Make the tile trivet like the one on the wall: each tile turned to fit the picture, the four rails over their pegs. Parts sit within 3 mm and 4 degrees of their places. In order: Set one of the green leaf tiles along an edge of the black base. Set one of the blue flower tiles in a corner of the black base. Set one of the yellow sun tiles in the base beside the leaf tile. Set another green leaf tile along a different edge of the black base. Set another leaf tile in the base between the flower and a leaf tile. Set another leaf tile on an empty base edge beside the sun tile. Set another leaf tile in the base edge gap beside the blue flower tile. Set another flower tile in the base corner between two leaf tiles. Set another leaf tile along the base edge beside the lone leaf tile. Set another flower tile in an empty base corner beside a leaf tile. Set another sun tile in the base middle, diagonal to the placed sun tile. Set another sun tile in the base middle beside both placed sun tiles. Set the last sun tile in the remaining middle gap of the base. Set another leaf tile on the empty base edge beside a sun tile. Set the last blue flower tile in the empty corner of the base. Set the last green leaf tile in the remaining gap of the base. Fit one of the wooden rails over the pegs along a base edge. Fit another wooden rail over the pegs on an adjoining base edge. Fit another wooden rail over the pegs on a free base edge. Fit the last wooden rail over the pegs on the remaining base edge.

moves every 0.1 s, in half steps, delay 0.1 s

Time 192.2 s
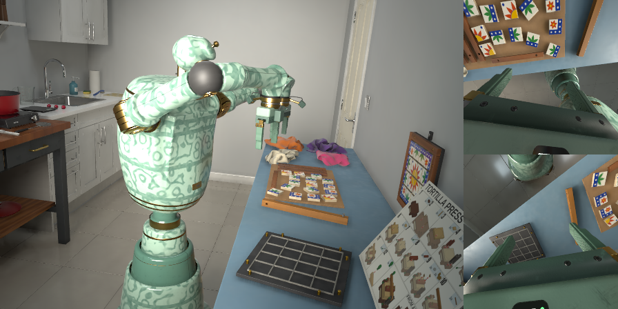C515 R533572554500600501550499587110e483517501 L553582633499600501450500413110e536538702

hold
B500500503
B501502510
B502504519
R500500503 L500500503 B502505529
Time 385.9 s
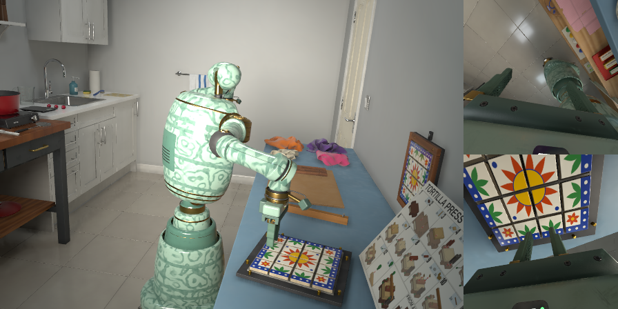C515 R538628492500600500463500407033e496573551 L496604783499600500545500411110e433571811

R545490595501496499500
R548494600e473508506
R549496602503498500500e484514504
R547498599501498499500
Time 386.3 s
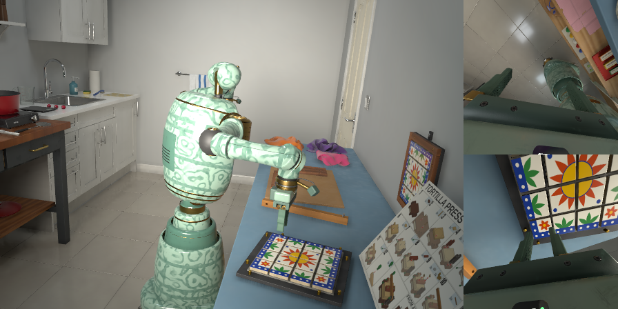C515 R548626513500600500465500406033e487572553 L496604783499600500545500411110e433571811

R547498602501496499500
R545498603
R544498602503498500500e517514495
R544500602503498500500e526518492
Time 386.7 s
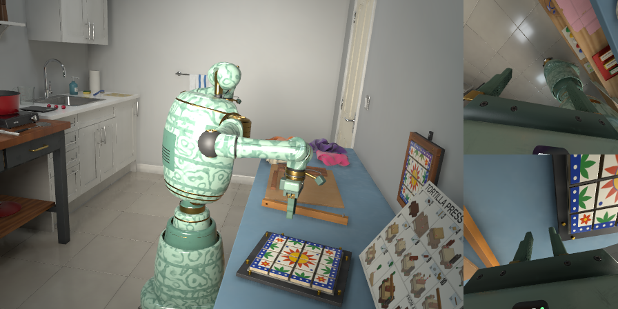C515 R558626535500600499467500406033e487574553 L496604783499600500545500411110e433571811

R544500602501496499500e533516491
R542498600e540514490
R541498602503498500500e551514490
R541498604503496500500e560512490
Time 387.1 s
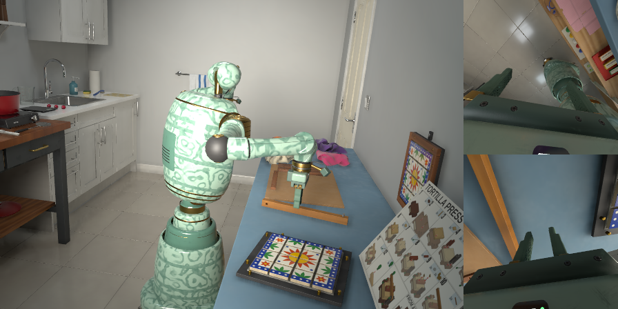C515 R568625560500600500469500405033e496578551 L496604783499600500545500411110e433571811

R539498603e567512492
R538498604e578510495
R538498602501498499500e581508498
R538498604501496499500e593504506
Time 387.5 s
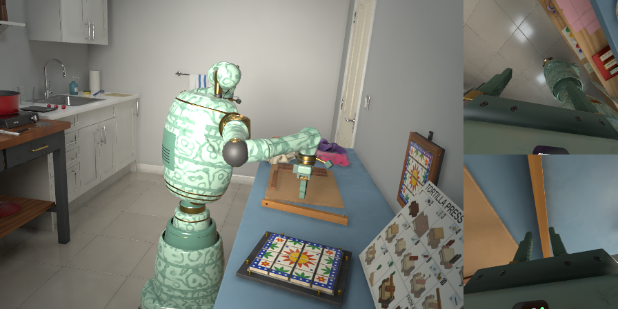C515 R575625580500600500471500404033e507580549 L496604783499600500545500411110e433571811

R538498604e599498511
R535498604503496500500e603496519
R534498603
R532496604501498499500
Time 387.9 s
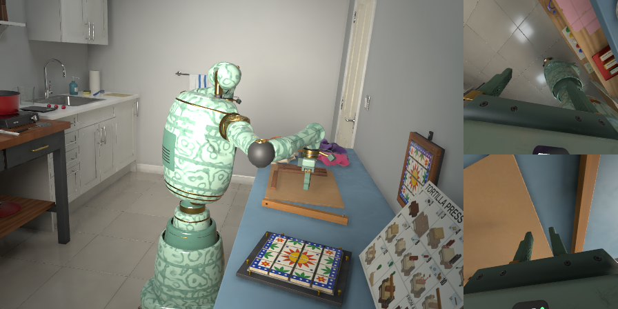C515 R583625603500600500473500404033e529580552 L496604783499600500545500411110e433571811

R534496606500496500500
R532498607
R531498606503498500500
R529498604503498500500
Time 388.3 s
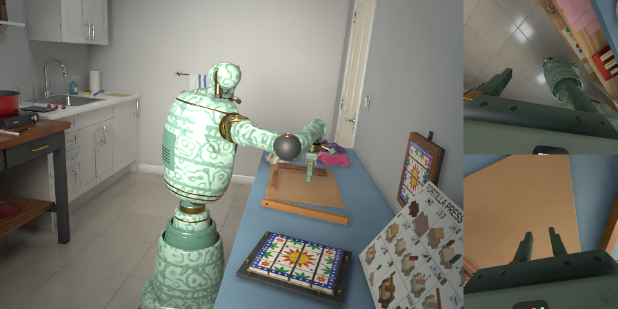C515 R591624629500600500475499403033e557574565 L496604783499600500545500411110e433571811

R531498606501496499500
R531498606e577480581
R529498607501498499500
R528496608501498499500
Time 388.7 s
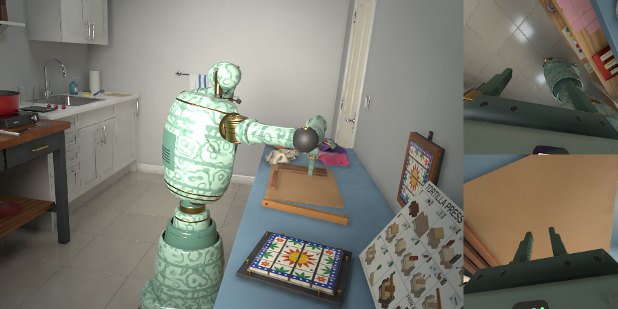C515 R597624652500600499477499403033e574570583 L496604783499600500545500411110e433571811

R527498607503496500500
R525498608
R525496608501498499500
R525498608501498499500
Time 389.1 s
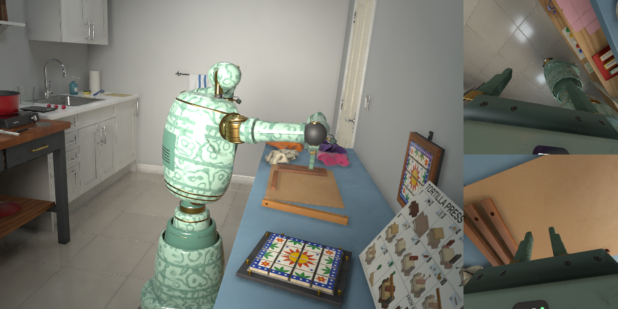C515 R602623676499600500479500402033e585568605 L496604783499600500545500411110e433571811

R525498608501496499500
R525496608
R522496605501498499500
R518498598501496499500
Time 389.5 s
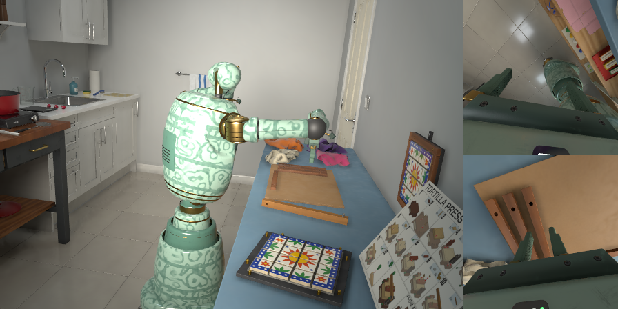C515 R606623696499600500481499402033e588568623 L496604783499600500545500411110e433571811

R516498584
R514498567501498499500
R510498551501498499500
R507498534501498499500
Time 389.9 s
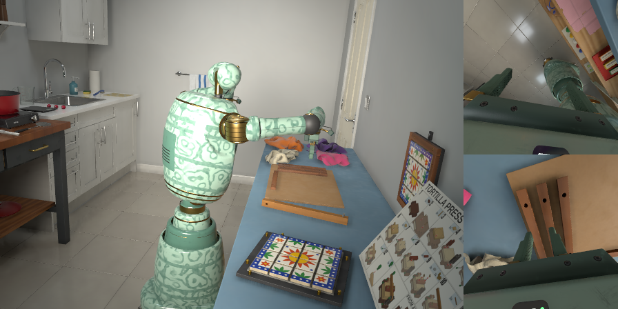C515 R609623715499600500483499401033e586568646 L496604783499600500545500411110e433571811

R505500520
R503500509
hold
hold
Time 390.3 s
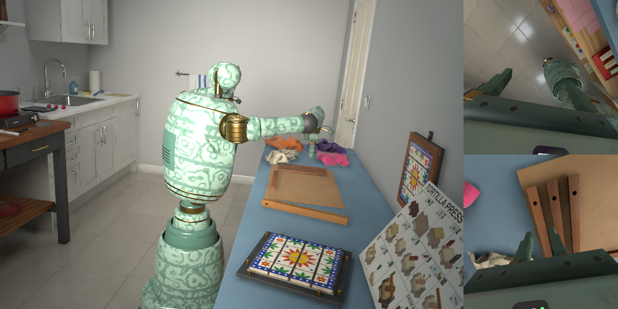C515 R609623717500600500484500401033e585568649 L496604783499600500545500411110e433571811

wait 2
R497510500
R494520500
R493530501
R493536501500498500500
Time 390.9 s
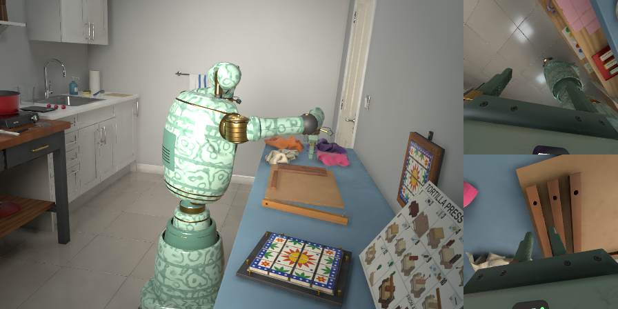C515 R609625717500600500484500401033e585569648 L496604783499600500545500411110e433571811

R494540500
R497538500
R497532500
R497526500
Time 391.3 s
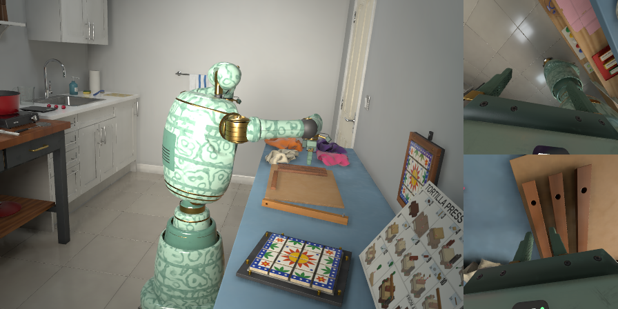C515 R608634718500600500485500401033e586574649 L496604783499600500545500411110e433571811

R499518499
R500508500
R500502500
hold
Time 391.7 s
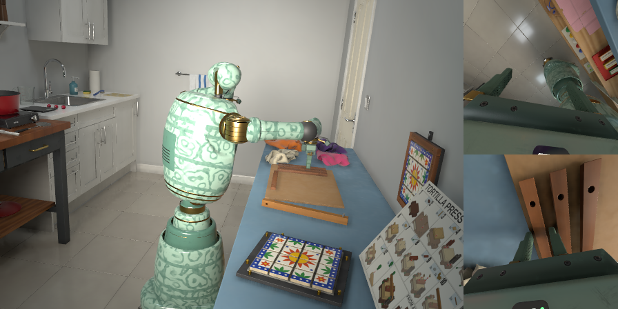C515 R608638718500600500485500401033e585577649 L496604783499600500545500411110e433571811

R499500499500500500482
hold
hold
hold
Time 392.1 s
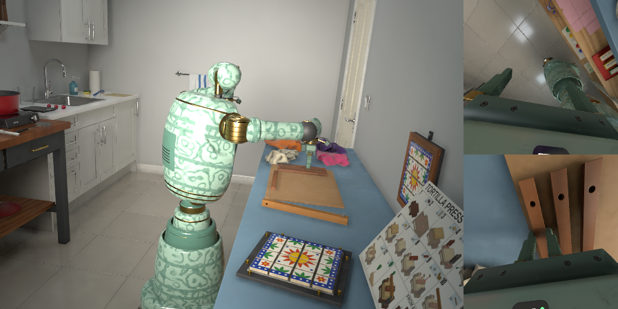C515 R608638718500600500485500401021e585577649 L496604783499600500545500411110e433571811

hold
R500498500500500500490
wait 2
R499486499
R499472496
R498460486501506499500
R497452473500514500500
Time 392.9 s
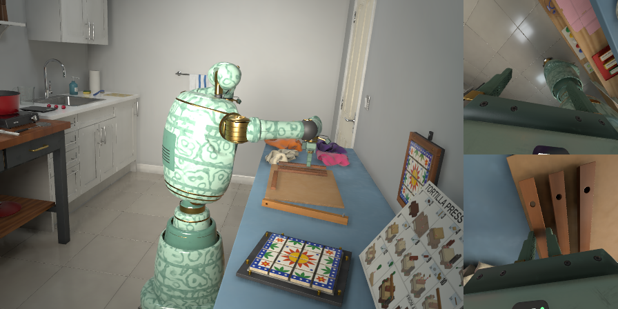C515 R608633717500600500483500401021e586574647 L496604783499600500545500411110e433571811

R493454449500520500500
R489460428501526501500
R486470409501528501500
R483480398499528501500
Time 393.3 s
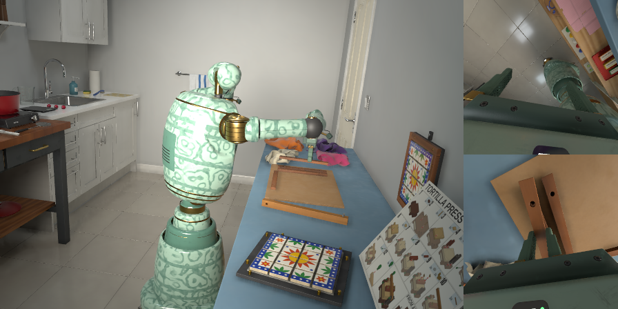C515 R606625705501600501468501405021e588570636 L496604783499600500545500411110e433571811

R481488392499528501500
R479494390499528501500
R479498390499528501500
R479500390499528501500
